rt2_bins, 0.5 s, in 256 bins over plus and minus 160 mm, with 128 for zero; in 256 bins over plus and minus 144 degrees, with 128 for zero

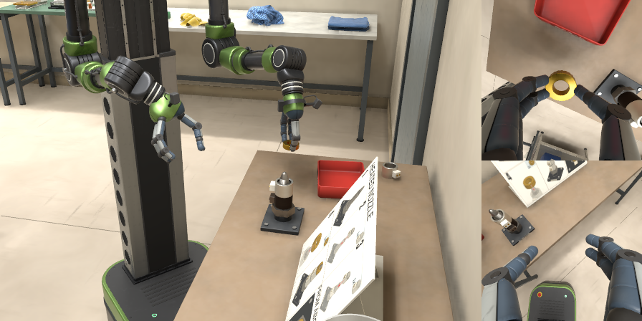R 497 -130 220, 64 7 -77, 11 -99 0, 73, tips 0 -46 146, 12 45 147, -12 45 147. L 476 218 145, -6 2 -100, 92 -40 -6, 35, tips 0 27 144, 12 -27 146, -12 -25 146. Base. Camera 1539 -621 765, -76 47 -45, 54 84 -1

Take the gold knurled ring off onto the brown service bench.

0 128 128 107 128 128 128 105 128 128 128 128 128 128 128 128 128 128 128 108 128 128 128 214 128 128 128 128 128 128 128 128 128 128 128 128
